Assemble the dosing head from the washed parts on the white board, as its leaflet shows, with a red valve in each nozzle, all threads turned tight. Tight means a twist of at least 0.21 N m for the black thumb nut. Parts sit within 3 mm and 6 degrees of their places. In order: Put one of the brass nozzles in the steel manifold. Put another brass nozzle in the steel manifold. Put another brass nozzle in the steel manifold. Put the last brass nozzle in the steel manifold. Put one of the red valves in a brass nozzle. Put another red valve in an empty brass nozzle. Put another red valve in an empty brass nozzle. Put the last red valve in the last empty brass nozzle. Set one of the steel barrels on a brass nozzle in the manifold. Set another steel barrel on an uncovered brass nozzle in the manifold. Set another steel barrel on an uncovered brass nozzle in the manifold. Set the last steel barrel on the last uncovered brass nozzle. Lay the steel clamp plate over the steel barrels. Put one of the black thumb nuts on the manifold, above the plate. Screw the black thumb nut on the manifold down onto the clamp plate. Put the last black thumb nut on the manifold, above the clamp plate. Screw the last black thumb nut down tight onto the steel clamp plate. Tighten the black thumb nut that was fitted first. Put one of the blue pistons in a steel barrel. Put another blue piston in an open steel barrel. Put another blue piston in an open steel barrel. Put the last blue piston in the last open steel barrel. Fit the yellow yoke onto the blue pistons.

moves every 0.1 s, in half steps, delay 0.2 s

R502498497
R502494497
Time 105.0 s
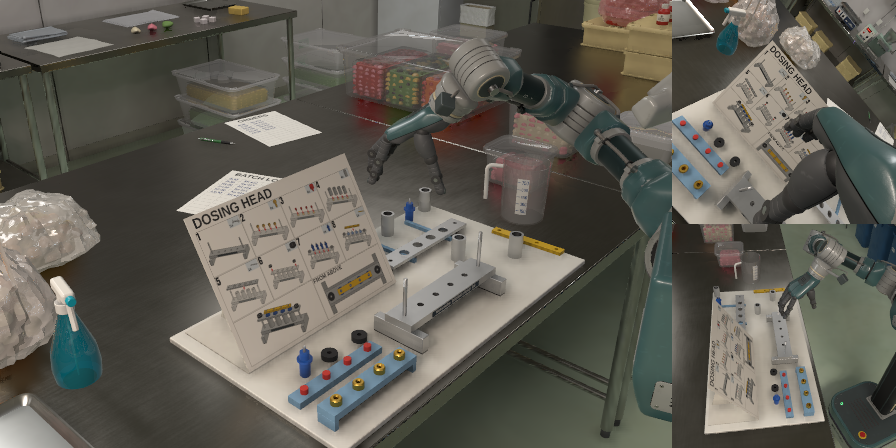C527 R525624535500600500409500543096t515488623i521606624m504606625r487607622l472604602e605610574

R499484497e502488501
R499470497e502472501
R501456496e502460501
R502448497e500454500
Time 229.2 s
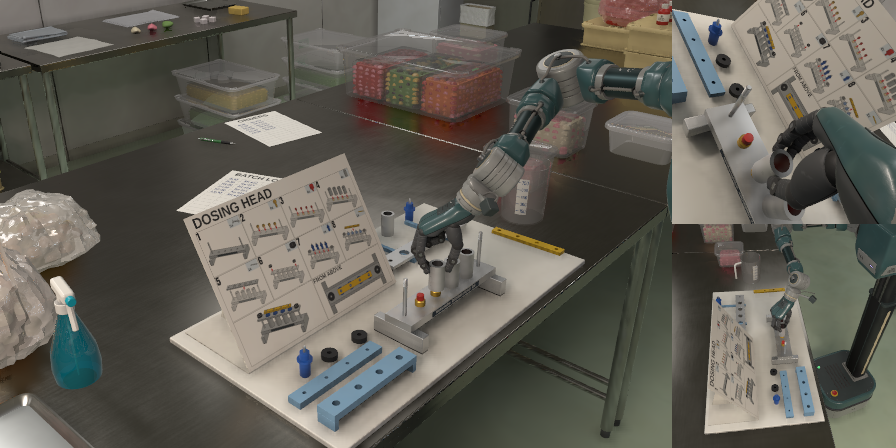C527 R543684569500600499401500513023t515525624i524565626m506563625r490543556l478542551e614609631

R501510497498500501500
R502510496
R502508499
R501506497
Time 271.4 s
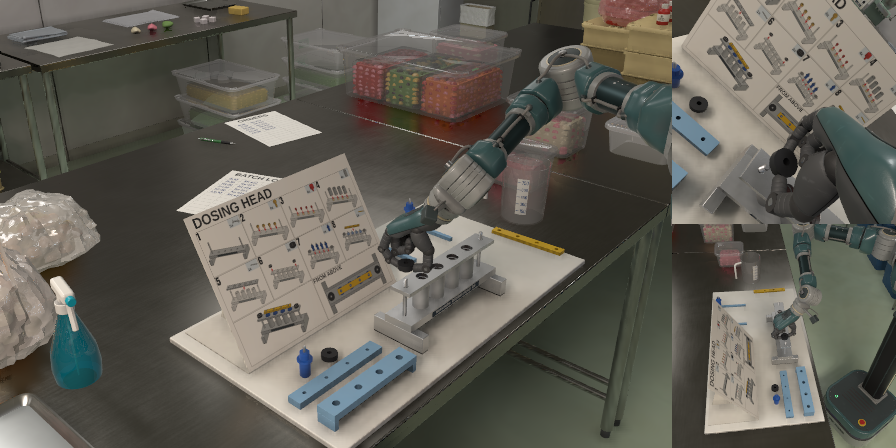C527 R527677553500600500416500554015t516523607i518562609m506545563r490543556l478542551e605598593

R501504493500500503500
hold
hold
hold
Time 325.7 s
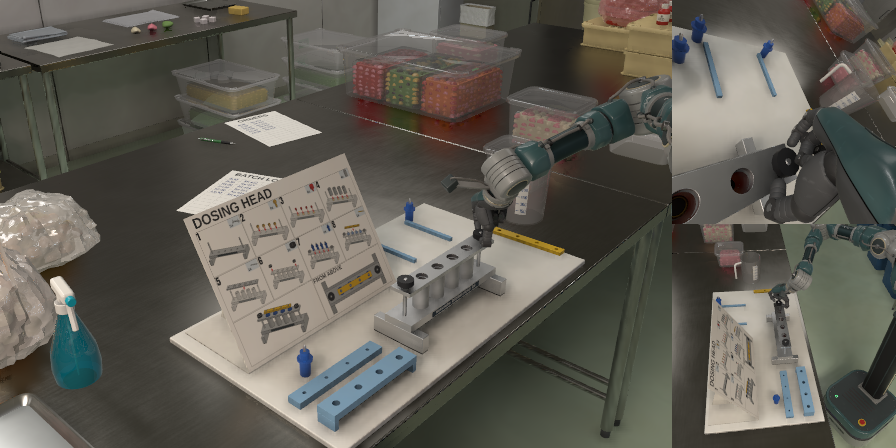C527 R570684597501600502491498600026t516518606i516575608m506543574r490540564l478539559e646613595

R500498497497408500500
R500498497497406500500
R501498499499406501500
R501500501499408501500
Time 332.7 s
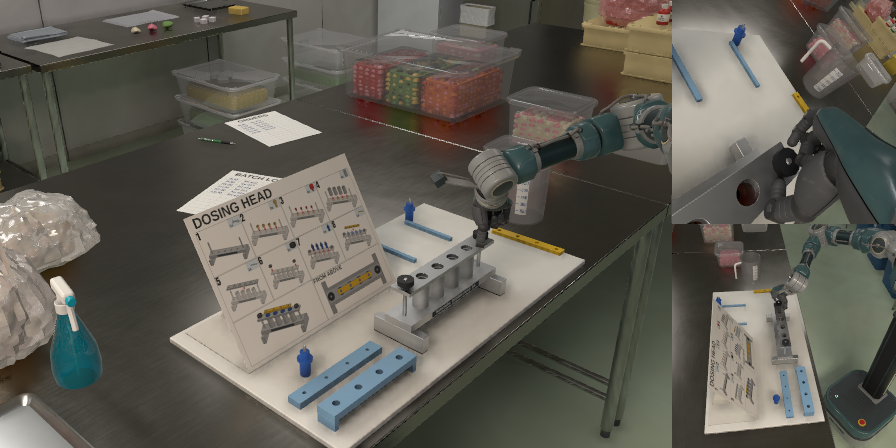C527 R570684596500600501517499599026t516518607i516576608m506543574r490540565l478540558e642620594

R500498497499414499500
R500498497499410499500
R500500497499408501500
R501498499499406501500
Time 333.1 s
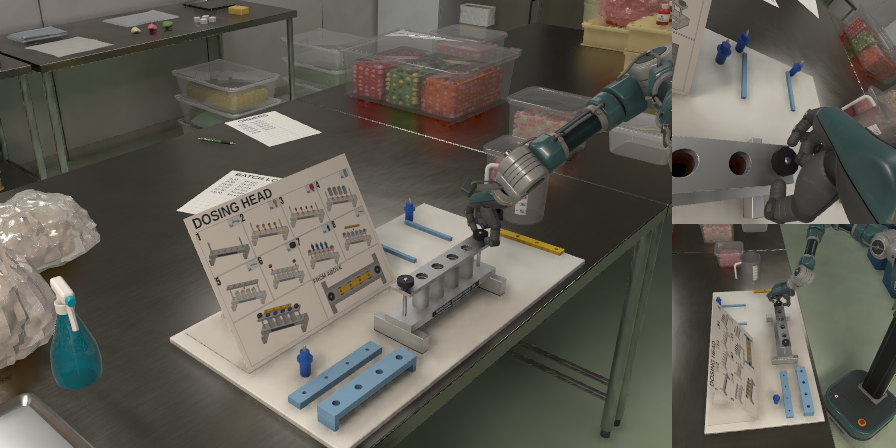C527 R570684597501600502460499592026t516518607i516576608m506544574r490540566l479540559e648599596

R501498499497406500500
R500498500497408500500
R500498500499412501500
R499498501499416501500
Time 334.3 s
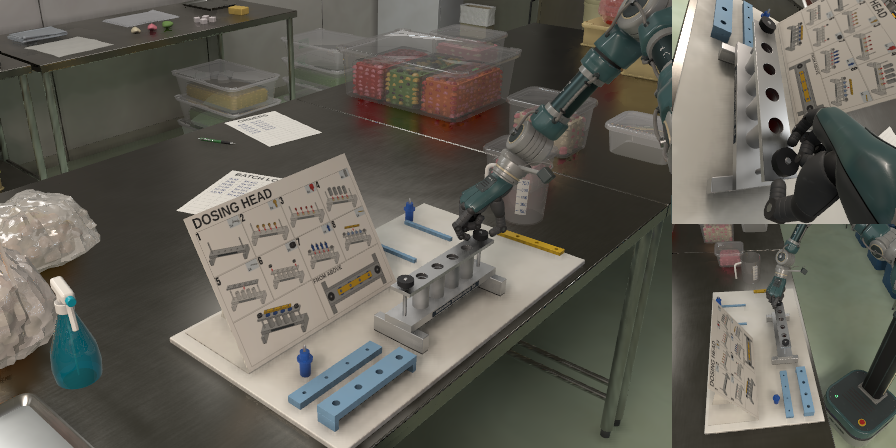C527 R569684597500600501404500470026t516518607i516576608m506544574r490540566l479540559e639571593

hold
R503500497t500503500i500497500
Rt501505500i501495500
Ri501495500
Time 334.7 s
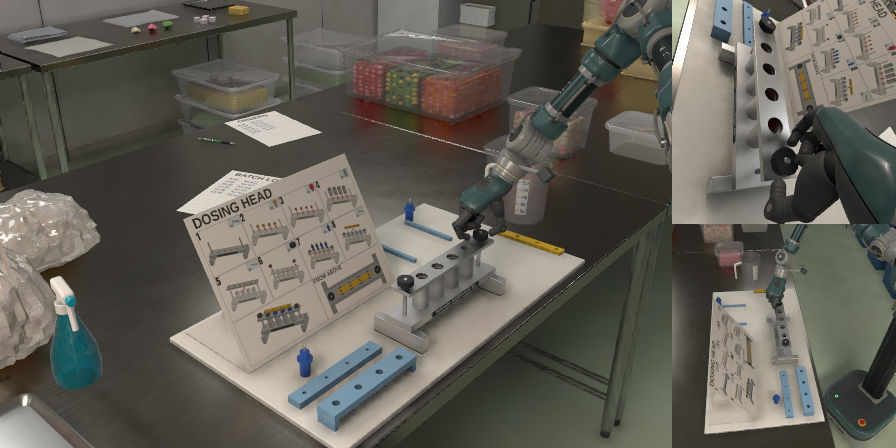C527 R569684597500600501405500470026t516518607i516576608m506544574r490540566l479540559e639571593

Ri501495500
Ri500495500
Ri500495500
Rt500503500i500500499
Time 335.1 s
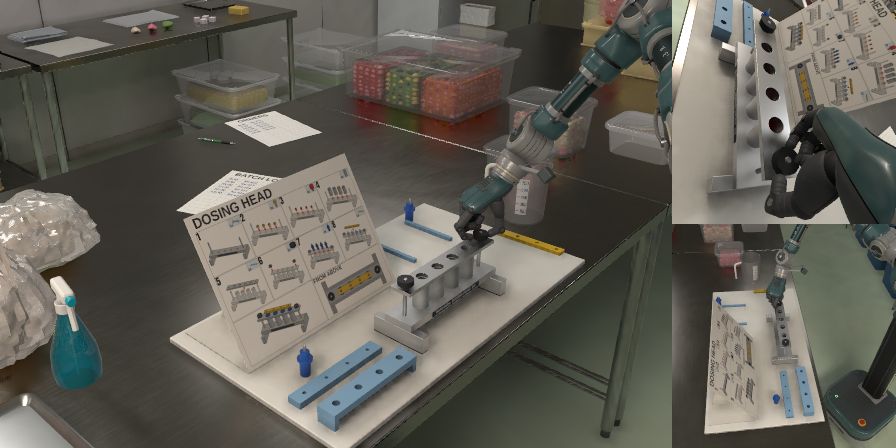C527 R569684597500600501404500470018t517523607i517569608m506544574r490540566l479540559e639571593

Rt500504500i500501500
Rt500503498i501495498
Rt501507497i502489496m500500497r500500497l500500498
R500498497500506500500
R501498499500524500500t501505498i501493497m500500497r500500497l501500497
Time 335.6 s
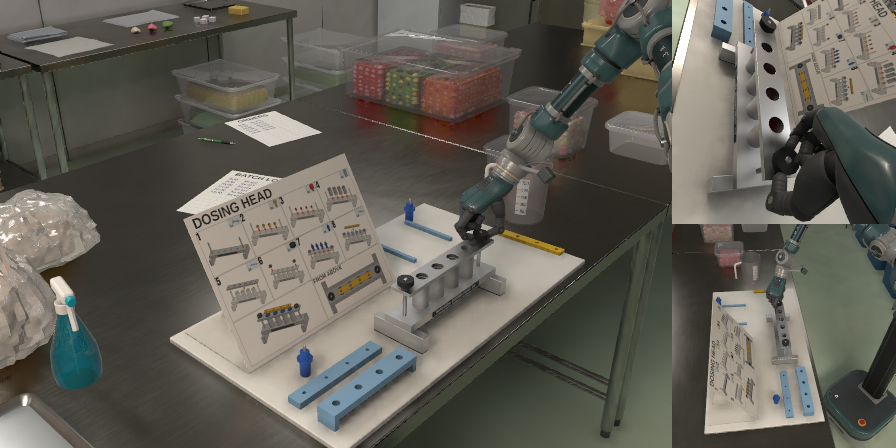C527 R569684597500600501404500470016t517525607i517569608m506544574r490540566l479540559e639571593

R503496497500544500500t501506498m500500497r500500497
R503496497501558501500t500506498m500500497l501501498
R503498497501564501500i501493497m500500497r500500497l500500498
R503498497501570501500t500504498i501493498m500500497r500500497l500500498
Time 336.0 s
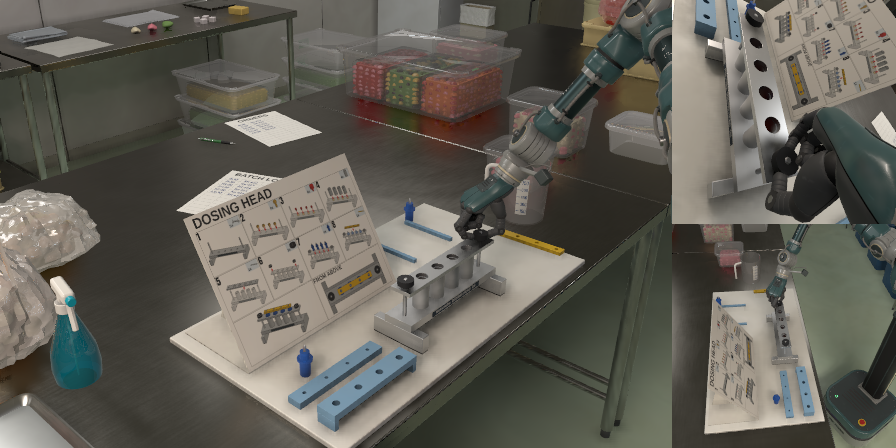C527 R569684597500600501401500485015t517525606i518566607m506544570r490540563l479540556e641571593

R503498497500576500500m500500497l500500498e527528504
R503496497500578500500m500500497r500501497l500501498
R501498496501580499500t501506497i502491496m500500497l500501498
R501498496503582500500t501507497i502489495m500501498
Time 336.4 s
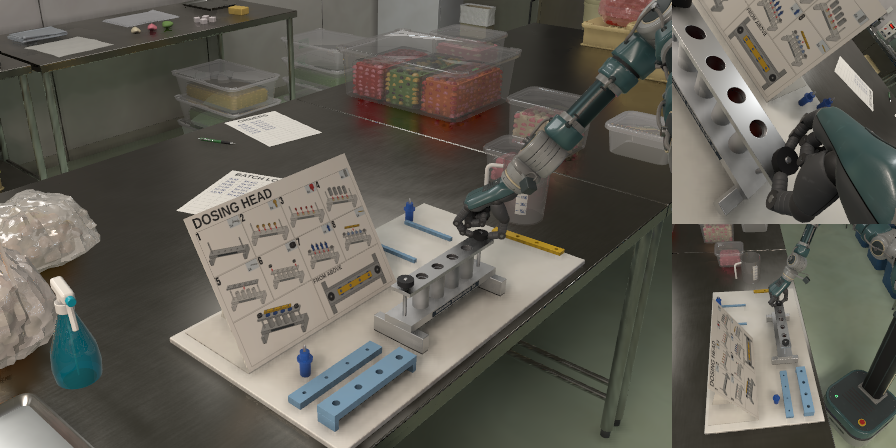C527 R570684597500600501406499533014t517526606i517567608m506544566r490540559l479540554e649575594

R501496496503584500500t501509496i502488494r500501499l500501499
R501496496503584500500t502511496i502487494m500501499l500501499
R501496496501582499500t502512495i502486493r500501499
R501496496501580499500t503513495i502485493r500501499
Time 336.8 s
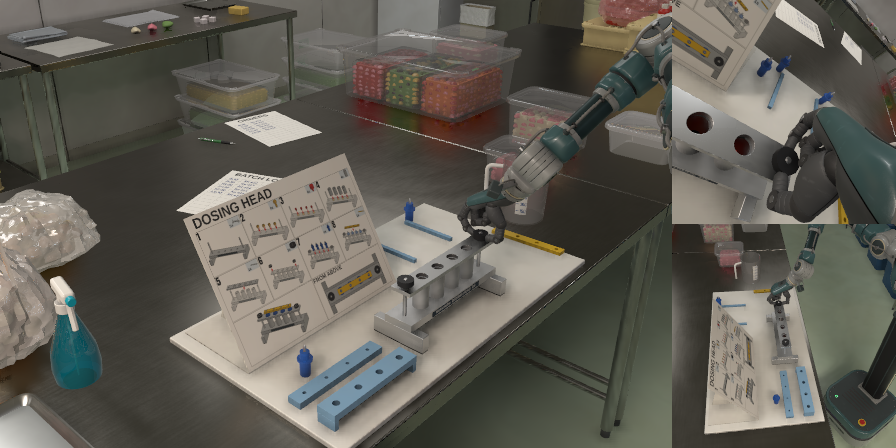C527 R570684597500600501439499579015t516526606i518567608m506545563r490541557l478541552e650587596

R500496497501578501500
R500496497501574501500r499501499
R500496497503568500500
R500496497501562499500
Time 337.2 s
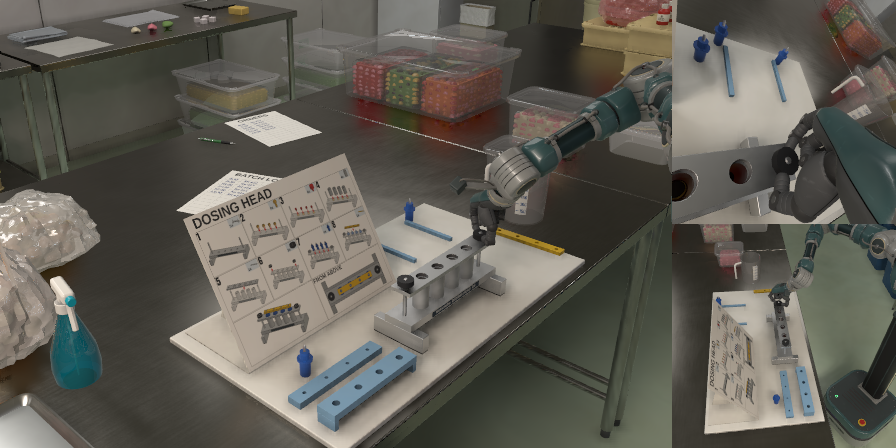C527 R570685596500600501491499600014t514527606i518566608m506545563r490542556l478542551e647608596

R500496497501554499500
R500496497500534500500t507512495
hold
hold
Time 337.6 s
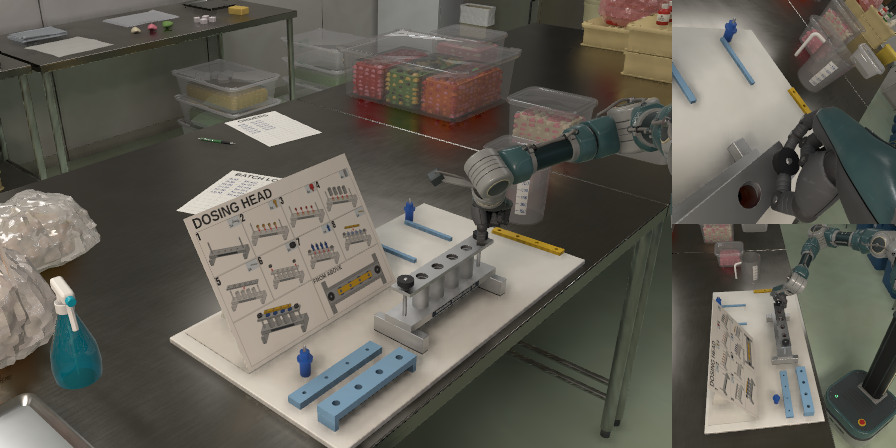C527 R570685596501600501533499594013t513527606i518566608m506545563r490543556l478542551e640624593

R501496499503506500500
R501496499503512500500
R501496499500516500500
R501496499500518500500
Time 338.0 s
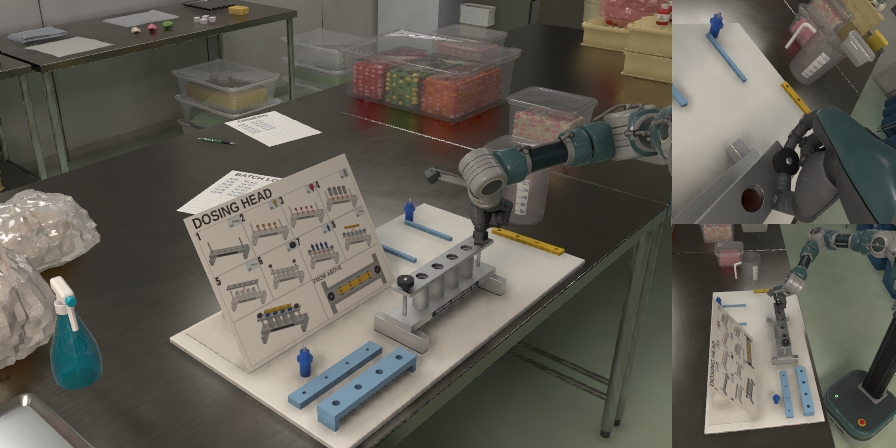C527 R570685596501600501539499592013t513528606i518566608m506545563r490543556l478542551e639626593

R501496499500518500500t508512495
R501496499501516501500
R501496499501510501500
hold
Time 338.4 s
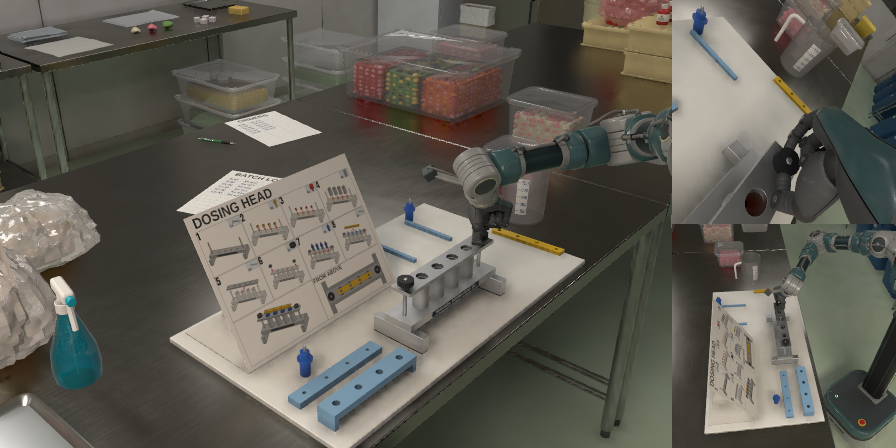C527 R570685596501600500549499587013t513528606i518566608m506545563r490543556l478542551e637628592

hold
Rt504506498i501493497
R501498499t499500500i500499500
Rt500499500i500501500
Rt500498500i499501500
Rt501497500i500502500
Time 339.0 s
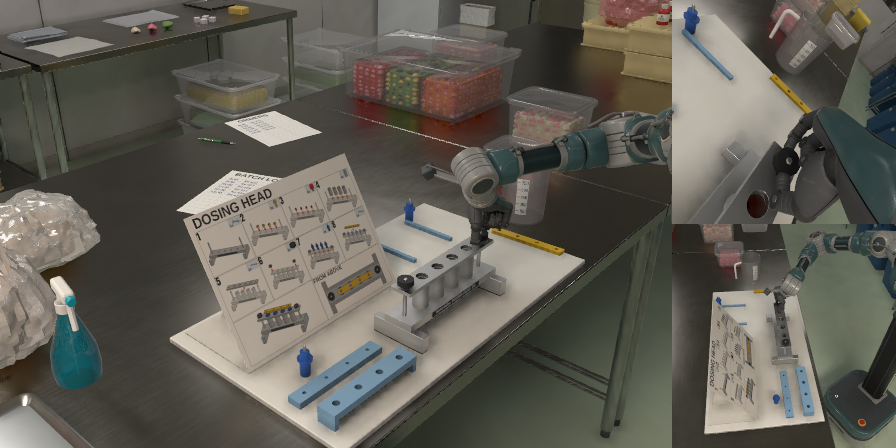C527 R570685596500600501552499586013t513527607i518566608m506545563r490543556l478542551e637629591

Rt501497500i500502499
R500498497t501492500i499509499m500499504r500500503l501498502
R500494497t501492500m500498507r500499503l500499503
R500478497t502495500m500498507r500498507l501498506e497478509
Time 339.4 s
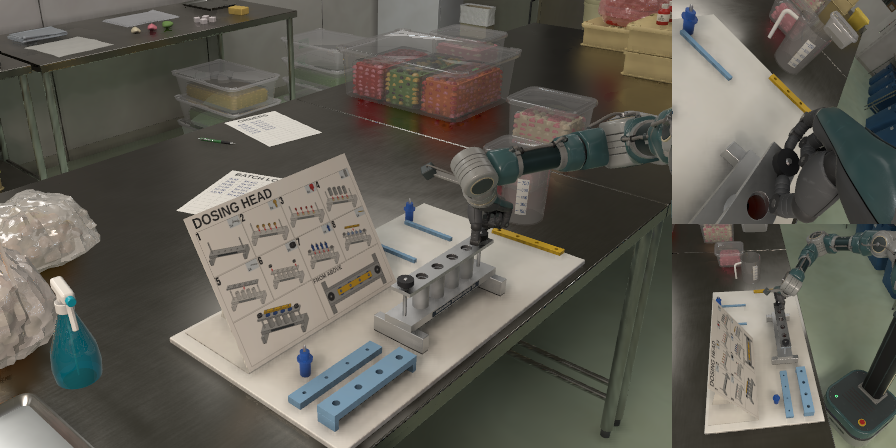C527 R570685596500600501552499585019t513523607i518569608m506545563r490543556l478542551e637629591

R500464494i499502500m500500506r500499504l500500504e495460514
R491464486500490500500m500500505l500500502e492466511
R481474476500478500500t501500500r500500502l500500502e492484506
R476486471499468499500m500500502
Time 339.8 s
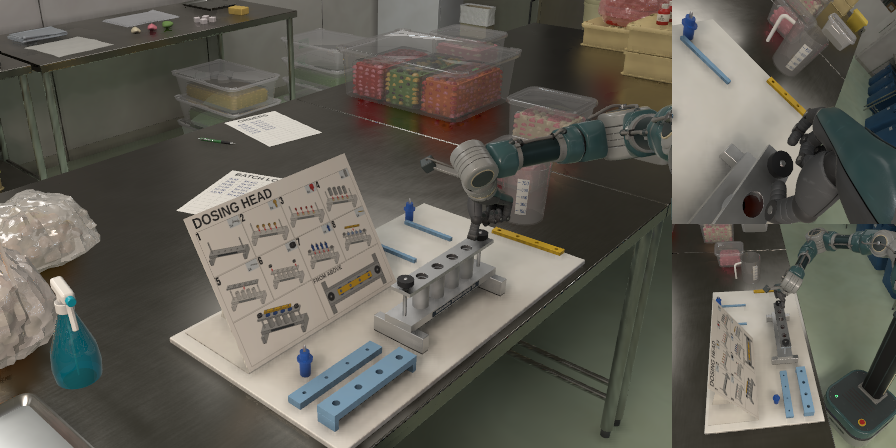C527 R569680596500600501552499585028t515517607i516577607m506543571r490541562l478540556e636626593

R476490471500462500500r500500502
R478496473500460500500r500500502l501500501
R480496475500460500500
R480498475500460500500
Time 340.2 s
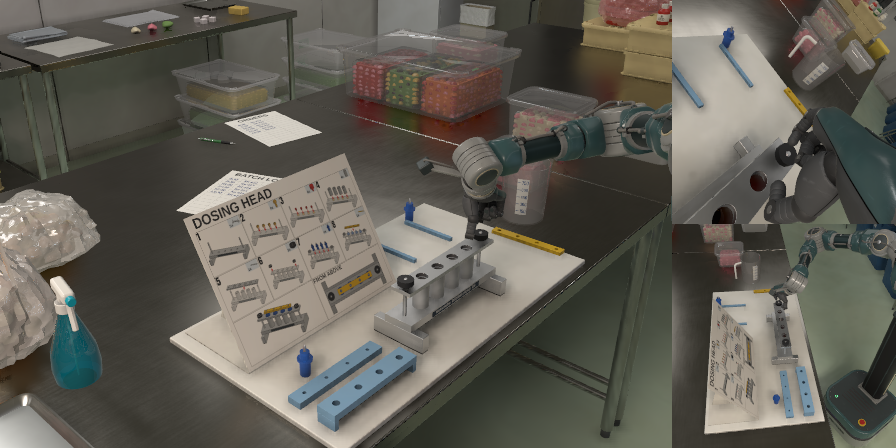C527 R564677590501600501531499595028t516517607i516577607m506543574r490541564l478540558e634624593

R480496475500460500500r500499501l500499501
R483498478500460500500
R483498478500460500500
R486498478500460500500
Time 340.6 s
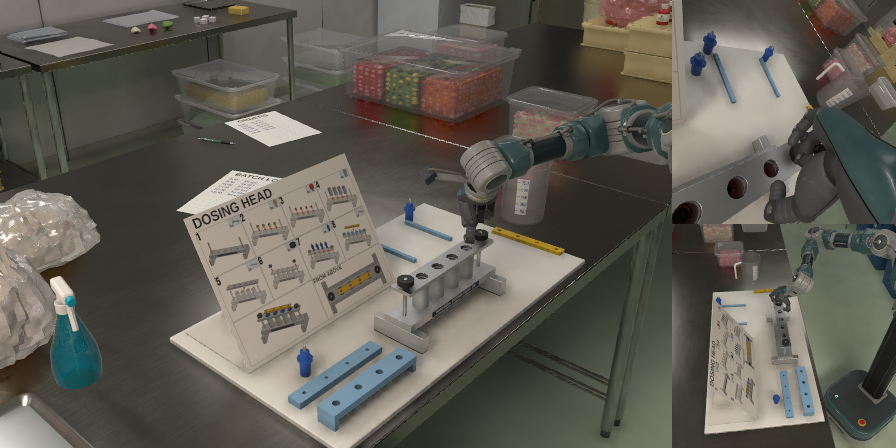C527 R560677586501600501503499600028t516517607i516577607m506543574r490540566l479539559e634623594

R484498476500462500500
R484498479500462500500
R483498480499460501500
R486498480499460501500
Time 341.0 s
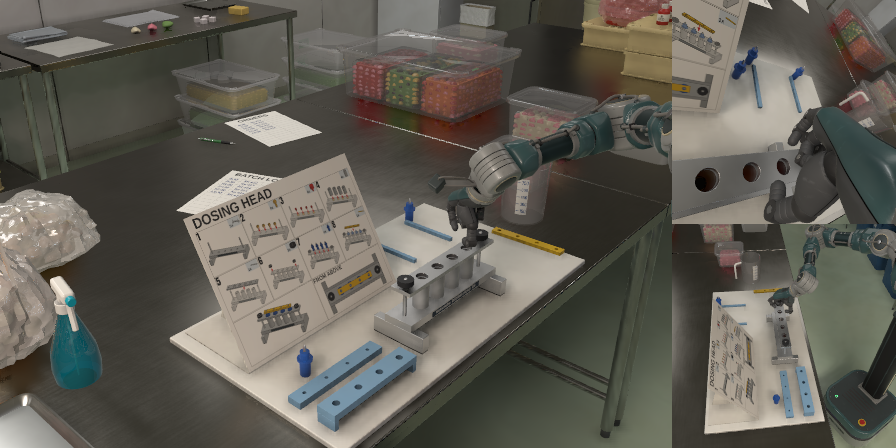C527 R556677582501600501476499597028t516517607i516577607m506543574r490540566l478539559e636621594

R486500478500460500500
R484498479500460500500
R484498479500460500500
R486498480499462501500
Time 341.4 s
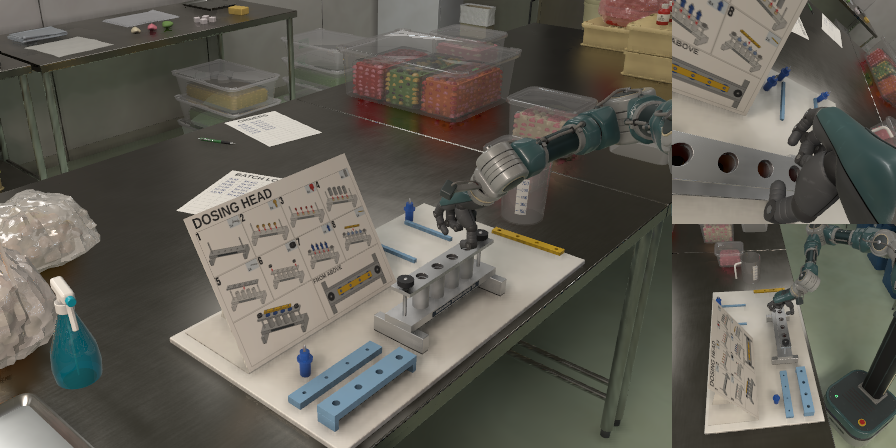C527 R553677578501600501449499586028t516517607i516577607m506543574r490540566l478539559e638618595

R486500480499462501500
R486500480499460501500
R486498480500460500500
R486498480500460500500
